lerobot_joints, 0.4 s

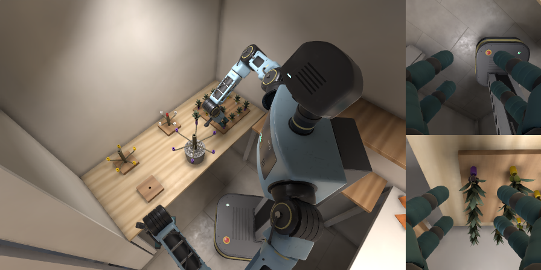R joints 38 73 -88 104 54 -74 84, 258 -432 146, -27 -33 -91, 78 -63 0, 47, tips 19 -31 131, 19 31 131, -19 31 131, -19 -31 131. L joints 31 49 -41 110 56 -99 132, 431 244 294, 0 0 -100, 0 -100 0, 39, tips 19 27 131, 19 -28 131, -19 -28 131, -19 28 131. Torso joints 871. Base. Camera 289 386 1201, 5 -55 -83, -99 -10 1
{"right_j1.pos": 37.7, "right_j2.pos": 73.3, "right_j3.pos": -87.6, "right_j4.pos": 104.0, "right_j5.pos": 54.3, "right_j6.pos": -74.0, "right_j7.pos": 83.6, "right_grip.pos": 42, "right_thumb_x.pos": 18.6, "right_thumb_y.pos": -31.5, "right_thumb_z.pos": 130.8, "right_index_x.pos": 18.6, "right_index_y.pos": 31.3, "right_index_z.pos": 130.8, "right_middle_x.pos": -18.6, "right_middle_y.pos": 30.8, "right_middle_z.pos": 131.0, "right_ring_x.pos": -18.6, "right_ring_y.pos": -30.8, "right_ring_z.pos": 131.0, "left_j1.pos": 30.8, "left_j2.pos": 48.7, "left_j3.pos": -41.0, "left_j4.pos": 109.8, "left_j5.pos": 56.4, "left_j6.pos": -99.1, "left_j7.pos": 132.1, "left_grip.pos": 35, "left_thumb_x.pos": 18.6, "left_thumb_y.pos": 27.5, "left_thumb_z.pos": 131.2, "left_index_x.pos": 18.6, "left_index_y.pos": -27.5, "left_index_z.pos": 130.9, "left_middle_x.pos": -18.6, "left_middle_y.pos": -27.5, "left_middle_z.pos": 130.9, "left_ring_x.pos": -18.6, "left_ring_y.pos": 27.6, "left_ring_z.pos": 131.2, "t1.pos": 870.9, "forward.pos": 0.0, "left.pos": 0.0, "turn_left.pos": 0.0}

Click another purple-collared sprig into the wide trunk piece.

{"right_j1.pos": 34.6, "right_j2.pos": 74.1, "right_j3.pos": -89.0, "right_j4.pos": 100.2, "right_j5.pos": 53.0, "right_j6.pos": -67.8, "right_j7.pos": 82.2, "right_grip.pos": 42, "right_thumb_x.pos": 18.6, "right_thumb_y.pos": -31.6, "right_thumb_z.pos": 130.8, "right_index_x.pos": 18.6, "right_index_y.pos": 31.4, "right_index_z.pos": 130.7, "right_middle_x.pos": -18.6, "right_middle_y.pos": 31.2, "right_middle_z.pos": 131.0, "right_ring_x.pos": -18.6, "right_ring_y.pos": -31.2, "right_ring_z.pos": 131.1, "left_j1.pos": 30.8, "left_j2.pos": 48.7, "left_j3.pos": -41.0, "left_j4.pos": 109.8, "left_j5.pos": 56.5, "left_j6.pos": -99.1, "left_j7.pos": 132.1, "left_grip.pos": 35, "left_thumb_x.pos": 18.6, "left_thumb_y.pos": 27.9, "left_thumb_z.pos": 131.3, "left_index_x.pos": 18.6, "left_index_y.pos": -27.7, "left_index_z.pos": 131.7, "left_middle_x.pos": -18.6, "left_middle_y.pos": -27.7, "left_middle_z.pos": 131.7, "left_ring_x.pos": -18.6, "left_ring_y.pos": 27.6, "left_ring_z.pos": 131.5, "t1.pos": 870.8, "forward.pos": 0.0, "left.pos": 0.0, "turn_left.pos": 0.0}
